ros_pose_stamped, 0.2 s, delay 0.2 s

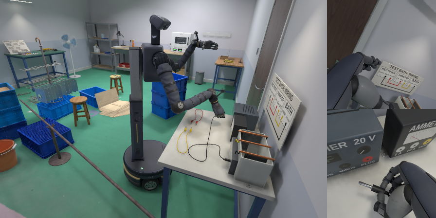R 549 -298 63, 30 38 -87, 30 -91 -30, 1, tips 18 34 106, 18 58 107, 7 44 64, -10 41 57, -22 40 52. L 524 43 553, -16 -95 -26, -93 24 -27, 96, tips 15 12 123, 21 -106 124, 4 -106 125, -13 -107 122, -28 -104 102. Base. Camera -119 -1410 699, 16 88 -44, 99 -16 4
right_pose: {position: {x: 0.5491, y: -0.2976, z: 0.0625}, orientation: {x: -0.960, y: -0.122, z: -0.177, w: 0.177}}
right_gripper: {position: 0.0013}
right_thumb: {thumb_x: 0.0178, thumb_y: 0.0344, thumb_z: 0.1055}
right_index: {index_x: 0.0184, index_y: 0.0576, index_z: 0.1074}
right_middle: {middle_x: 0.0068, middle_y: 0.0438, middle_z: 0.0643}
right_ring: {ring_x: -0.0098, ring_y: 0.0407, ring_z: 0.0575}
right_little: {little_x: -0.0215, little_y: 0.0402, little_z: 0.0524}
left_pose: {position: {x: 0.5239, y: 0.0428, z: 0.5532}, orientation: {x: 0.420, y: -0.675, z: 0.453, w: 0.403}}
left_gripper: {position: 0.0960}
left_thumb: {thumb_x: 0.0150, thumb_y: 0.0120, thumb_z: 0.1231}
left_index: {index_x: 0.0211, index_y: -0.1056, index_z: 0.1242}
left_middle: {middle_x: 0.0040, middle_y: -0.1062, middle_z: 0.1253}
left_ring: {ring_x: -0.0126, ring_y: -0.1069, ring_z: 0.1215}
left_little: {little_x: -0.0281, little_y: -0.1044, little_z: 0.1022}
base: {forward: 0.0000, left: 0.0000, turn_left: 0.000}

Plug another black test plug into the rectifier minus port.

right_pose: {position: {x: 0.5625, y: -0.2800, z: 0.0617}, orientation: {x: -0.958, y: 0.022, z: -0.197, w: 0.209}}
right_gripper: {position: 0.0000}
right_thumb: {thumb_x: 0.0181, thumb_y: 0.0407, thumb_z: 0.1023}
right_index: {index_x: 0.0191, index_y: 0.0506, index_z: 0.1040}
right_middle: {middle_x: 0.0068, middle_y: 0.0443, middle_z: 0.0635}
right_ring: {ring_x: -0.0098, ring_y: 0.0416, ring_z: 0.0568}
right_little: {little_x: -0.0216, little_y: 0.0415, little_z: 0.0512}
left_pose: {position: {x: 0.5238, y: 0.0427, z: 0.5532}, orientation: {x: 0.420, y: -0.675, z: 0.453, w: 0.403}}
base: {forward: -0.0001, left: 0.0000, turn_left: 0.000}
